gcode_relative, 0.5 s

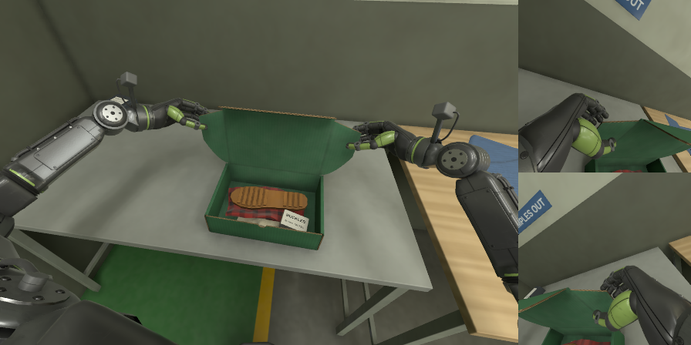R 624 -26 234, -2 91 -42, 100 1 -3, 38, tips 15 20 125, 21 73 125, 4 73 125, -13 74 121, -27 76 109. L 556 369 239, 31 -85 -42, -94 -35 2, 38, tips 15 -20 124, 21 -74 125, 4 -74 126, -13 -74 121, -28 -76 109. Base. Head 21 46. Camera 99 31 597, 65 25 -72, 36 -93 0

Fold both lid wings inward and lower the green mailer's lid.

T1 G91 G1 X0.2 Y6.5 Z-2.7 A0.0 B0.0 C0.0 S32.0
T1 M100 (thumb) -0.3 4.8 0.1
T1 M100 (index) 0.1 -3.7 0.2
T1 M100 (middle) 0.0 -5.1 0.0
T1 M100 (ring) 0.0 -5.0 0.0
T1 M100 (little) 0.0 -4.6 0.1
T2 G91 G1 X1.8 Y-5.7 Z-3.5 A0.0 B0.0 C0.0 S31.3
T2 M100 (thumb) 0.3 -5.9 -0.2
T2 M100 (index) -0.1 5.7 0.6
T2 M100 (middle) -0.4 6.6 0.7
T2 M100 (ring) -0.5 5.0 -0.1
T2 M100 (little) 0.0 5.1 -0.4
